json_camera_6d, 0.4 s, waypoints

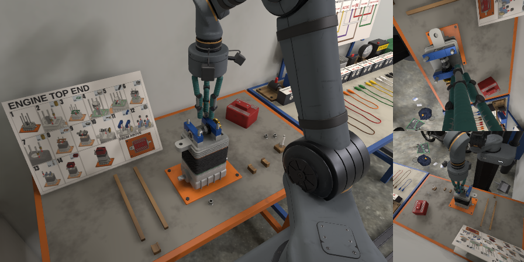R 28 -56 755, -1 76 65, -85 -35 39, 23. Base. Camera 684, 2 -76 -65
{"arm": {"position": [0.028, -0.056, 0.755], "rotation": [-0.527, 0.551, -0.647, -0.850, -0.351, 0.394], "gripper": 0.023}, "base": [0.000, 0.000, 0.000]}

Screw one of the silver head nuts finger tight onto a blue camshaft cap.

{"arm": {"position": [0.028, -0.056, 0.754], "rotation": [-0.525, 0.552, -0.648, -0.851, -0.349, 0.392], "gripper": 0.000}, "base": [0.000, 0.000, 0.000]}
